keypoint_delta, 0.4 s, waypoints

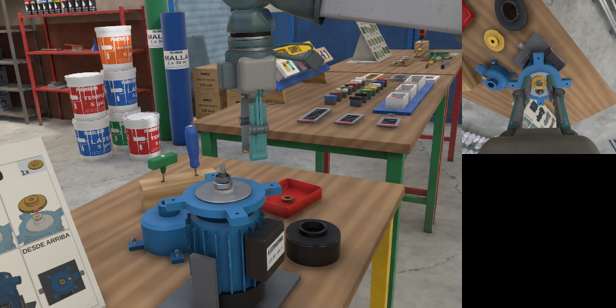R 25 194 622, 0 100 0, 25 0 -97, 28. Base. Camera 451, -2 31 95, 100 5 0

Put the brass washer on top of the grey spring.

R451502487501499496499499505 B500500500
